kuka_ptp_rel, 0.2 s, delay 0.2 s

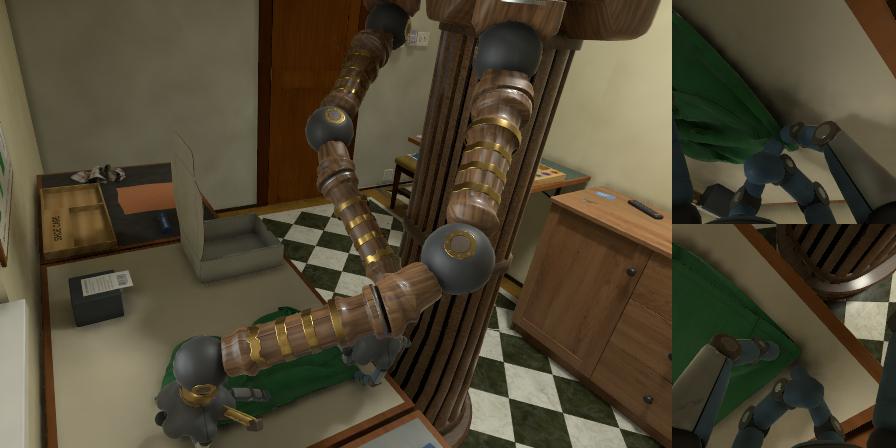R joints -41 65 -111 52 82 -80 3, 353 301 796, 6 -37 -93, -13 92 -37, 27, tips 0 -22 177, 146 0 157, 0 25 179, 26 0 113. L joints 54 55 -95 61 83 -63 -77, 722 350 794, 5 -37 -93, -13 92 -38, 0, tips 0 8 177, 146 0 157, 0 -12 178, 26 0 113. Torso joints 504. Base. Camera 759 968 1568, -38 -80 -47, -92 38 9

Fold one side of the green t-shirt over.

R: GRIP(26.6)
L: GRIP(17.0)
